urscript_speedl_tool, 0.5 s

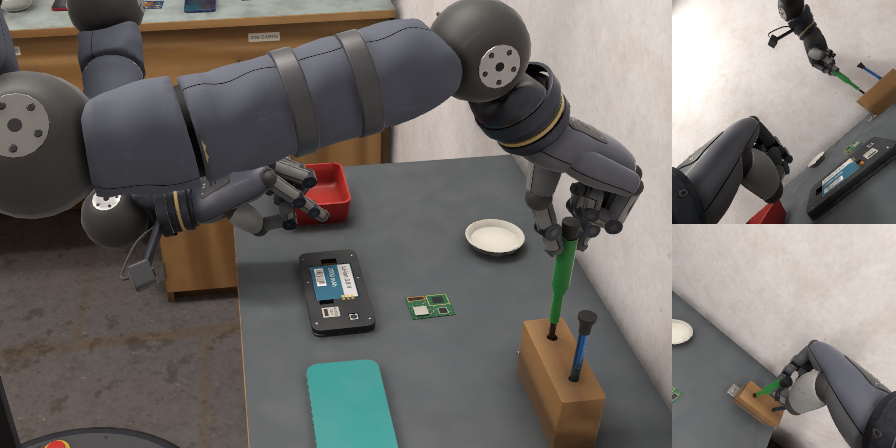R 200 435 626, 2 100 1, 97 -2 25, 2, tips 15 34 124, 16 57 125, 6 45 63, -10 43 56, -22 42 51. L -24 534 822, 85 49 19, -51 86 6, 0, tips 21 -44 80, 18 -48 125, 6 -43 74, -10 -40 67, -22 -39 60. Base. Camera 1489, 0 56 83, 100 1 0

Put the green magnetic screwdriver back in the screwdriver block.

speedl(in_tool([-0.001, -0.002, 0.026, 0.00, 0.00, 0.00]), a=5) # right
rq_move(255) # right
set_thumb([0.000, 0.000, 0.000]) # right
set_index([0.000, 0.000, 0.000]) # right
set_middle([0.000, 0.000, 0.000]) # right
set_ring([0.000, 0.000, 0.000]) # right
set_little([0.000, 0.000, 0.000]) # right
speedl(in_tool([0.000, 0.000, 0.000, 0.00, 0.00, 0.00]), a=5) # left
rq_move(255) # left
set_thumb([0.000, 0.000, 0.000]) # left
set_index([0.000, 0.000, 0.000]) # left
set_middle([0.000, 0.000, 0.000]) # left
set_ring([0.000, 0.000, 0.000]) # left
set_little([0.000, 0.000, 0.000]) # left
set_base([0.000, 0.000, 0.000])
